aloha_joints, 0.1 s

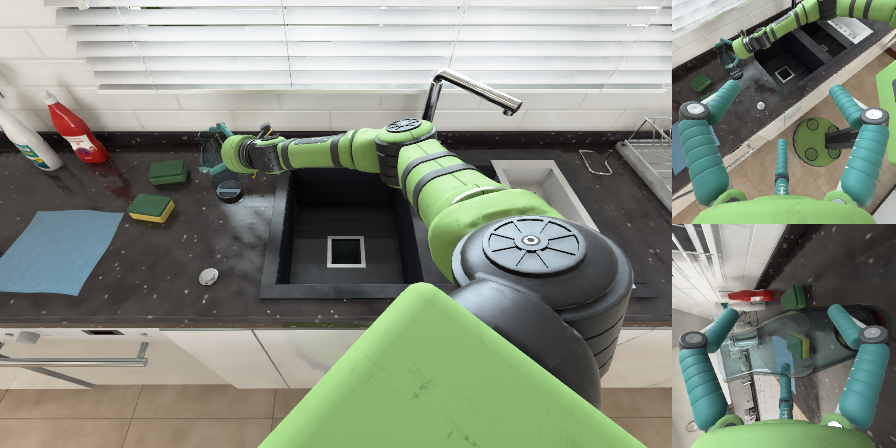R joints 64 42 -85 65 8 -14 -55, 742 -275 1044, 90 16 -41, -19 -69 -70, 102. L joints 69 46 -24 117 -66 85 17, 401 84 1383, 10 -84 -54, -85 -35 40, 102. Torso joints 886. Camera 103 -53 1547, 43 -43 -79, -71 -71 0
[1.196, 0.797, -0.424, 2.033, -1.156, 1.485, 0.303, 1.00, 1.113, 0.735, -1.489, 1.137, 0.142, -0.240, -0.962, 1.00, 0.886]

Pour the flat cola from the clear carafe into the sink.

[1.196, 0.796, -0.424, 2.033, -1.156, 1.485, 0.303, 1.00, 1.102, 0.725, -1.478, 1.119, 0.129, -0.233, -0.959, 0.65, 0.886]
